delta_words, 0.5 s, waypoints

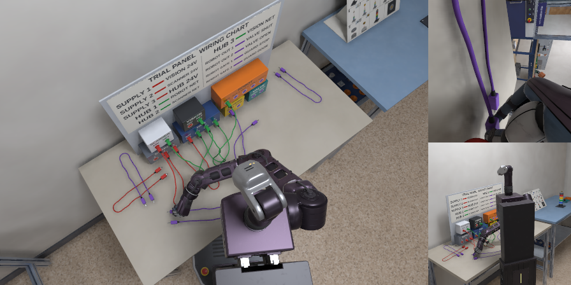R -183 1295 216, -74 67 -7, 9 0 -100, 3, tips 12 28 105, 13 49 106, 5 38 53, -8 34 48, -18 34 44. Base. Camera 1322, -1 92 38, 100 1 0

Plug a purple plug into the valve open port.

R right 11 up 84 away 14 cw 1 tipright 1 close 3t501513496i502486495m500500500r500500499l500500500 B500500500
